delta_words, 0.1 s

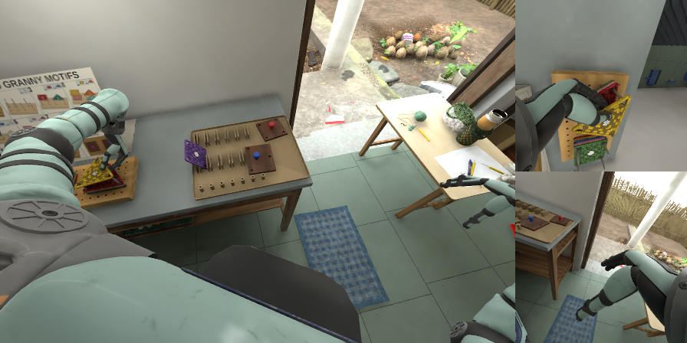R 450 443 176, -42 91 0, 0 0 100, 81, tips 13 -10 103, 18 89 104, 3 90 105. L -500 519 339, -39 16 -91, -13 -99 -12, 2, tips 13 -32 104, 18 -46 105, 3 -47 105. Base. Head 20 54. Camera 618, -2 85 52, 100 3 0

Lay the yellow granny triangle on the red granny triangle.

R right 0 tipaway 0t500500500i500500500 L down 9 tipaway 3 tipright 2 close 2t502491497i499506498m500504498
